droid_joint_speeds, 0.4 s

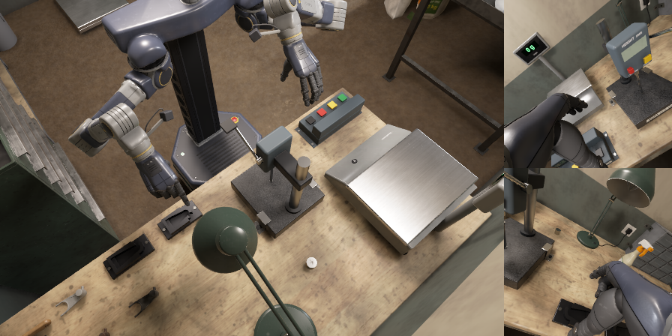R joints 70 89 -43 90 78 -95 23, 493 -379 1068, 9 14 -99, 99 -11 8, 67, tips 15 -9 124, 15 102 125, 6 43 75, -10 40 66, -21 39 60. L joints 22 111 -50 87 73 -109 59, 485 51 1143, 6 -7 -100, -100 4 -7, 96, tips 15 12 123, 21 -106 124, 4 -106 125, -13 -107 122, -28 -104 102. Torso joints 446. Camera 936 -450 1938, -37 27 -89, 62 78 -2

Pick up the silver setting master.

[-0.44, -0.06, -0.14, -0.37, -0.24, 0.44, 0.34, 0.41, 0.000, 0.018, 0.004, 0.000, -0.021, 0.006, 0.000, 0.000, -0.003, 0.000, 0.000, -0.003, -0.001, 0.000, -0.002, 0.00, 0.01, 0.00, -0.01, 0.00, 0.00, 0.00, 0.00, 0.000, 0.000, 0.000, 0.000, 0.000, 0.000, 0.000, 0.000, 0.000, 0.000, 0.000, 0.000, 0.000, 0.000, 0.000, -0.003]
